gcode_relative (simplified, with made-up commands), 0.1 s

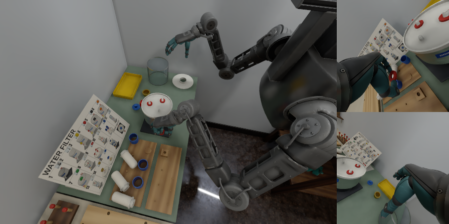R 509 -244 1114, 24 9 -97, 91 33 25, 96, tips 15 -12 123, 21 106 124, 4 106 125, -13 107 122. L 509 191 964, 1 27 -96, -100 1 -1, 16, tips 17 -25 106, 17 -67 108, 7 -43 68, -10 -41 61. Base. Camera 434 517 1638, 8 -56 -82, -98 -19 3

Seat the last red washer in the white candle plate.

T2 G91 G1 X6.8 Y-21.5 Z5.5 A1.3 B0.0 C0.2 S13.4
